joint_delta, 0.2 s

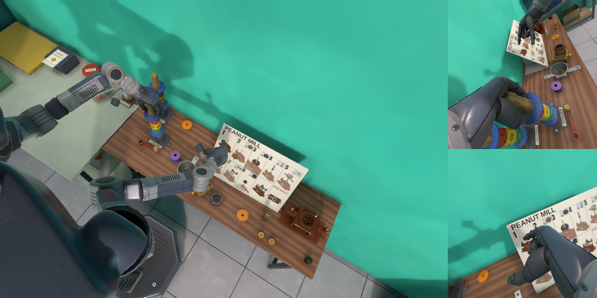R joints -64 42 112 87 22 -46 -20, 560 -159 242, 48 60 -65, 78 -63 -1, 62, tips 15 -5 124, 15 99 126, 6 44 74, -10 40 66, -21 39 60. L joints 37 44 -59 70 66 -71 -54, 547 142 265, 1 1 -100, -40 92 0, 26, tips 15 -26 124, 24 -67 125, 5 -66 125, -10 -41 57, -21 -41 52. Torso joints 835. Base. Camera 115 -370 1245, 41 14 -90, 50 -86 9

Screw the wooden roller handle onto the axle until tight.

R500501500500499500500501t500500500i500500500m500500500r500500500l500500500 L407594519318639376196485t502475492i498515496m500512495r499500499l500499499 B500500500
